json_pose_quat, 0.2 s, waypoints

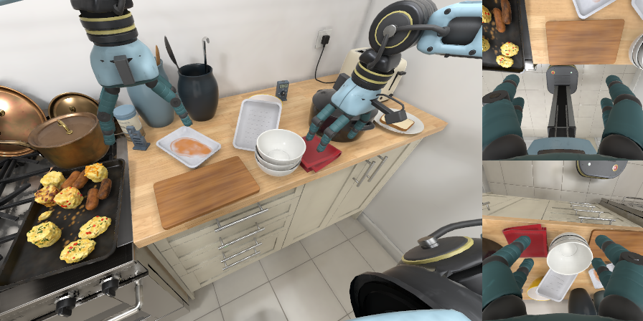R 381 -380 228, 14 6 -99, -11 99 5, 86, tips 19 -51 131, 19 52 131, -19 52 131, -19 -52 131. L 474 -5 307, 0 0 -100, 0 -100 0, 112, tips 19 66 131, 19 -66 131, -19 -66 131, -19 66 131. Camera 128 -36 517, 64 -28 -71, -40 -91 0
{"right": {"position": [0.381, -0.380, 0.228], "rotation": [0.072, -0.053, 0.996, 0.027], "gripper": 0.086, "thumb": [0.019, -0.051, 0.131], "index": [0.019, 0.052, 0.131], "middle": [-0.019, 0.052, 0.131], "ring": [-0.019, -0.052, 0.131]}, "left": {"position": [0.474, -0.005, 0.307], "rotation": [0.001, -1.000, 0.000, 0.001], "gripper": 0.112, "thumb": [0.019, 0.066, 0.131], "index": [0.019, -0.066, 0.131], "middle": [-0.019, -0.066, 0.131], "ring": [-0.019, 0.066, 0.131]}}

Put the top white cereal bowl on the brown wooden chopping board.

{"right": {"position": [0.378, -0.373, 0.221], "rotation": [0.146, -0.122, 0.980, 0.058], "gripper": 0.064, "thumb": [0.019, -0.038, 0.131], "index": [0.019, 0.040, 0.131], "middle": [-0.019, 0.040, 0.131], "ring": [-0.019, -0.040, 0.131]}, "left": {"position": [0.474, 0.027, 0.307], "rotation": [0.000, -1.000, 0.000, 0.000]}}
